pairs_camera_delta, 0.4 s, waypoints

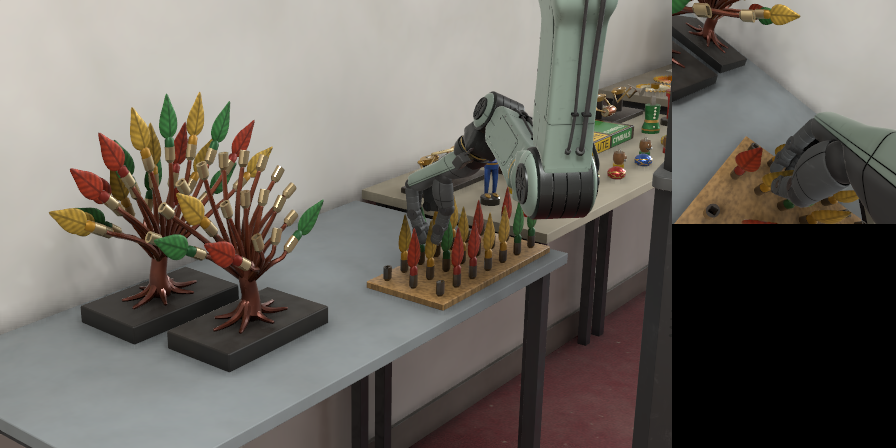R 171 18 2018, 1 95 33, -77 -20 61, 1, tips 19 45 149, 31 65 151, 8 66 150, -13 48 79. Camera 780, -1 -94 -33

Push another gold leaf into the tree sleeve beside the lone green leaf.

position x=-13 y=-53 z=-17 rotation rx=-0.2 ry=-0.2 rz=+0.6 grip=-1 thumb thumb_x=+1 thumb_y=+15 thumb_z=-4 index index_x=-1 index_y=-4 index_z=-2 middle middle_x=+0 middle_y=-7 middle_z=-2 ring ring_x=+0 ring_y=+0 ring_z=-6
